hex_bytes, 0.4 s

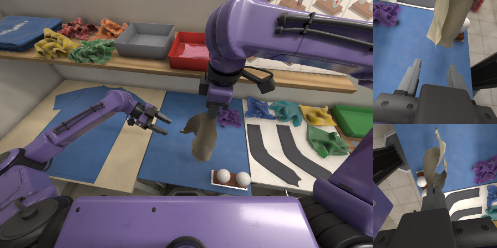R 77 294 228, 0 100 0, 20 0 98, 2. L -89 473 287, 76 62 -16, -20 0 -98, 50. Base. Head 0 57. Camera 696, 0 84 54, 100 0 0

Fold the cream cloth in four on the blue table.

800800800800800800F8183B7E78497F486F7FE774800800800800800
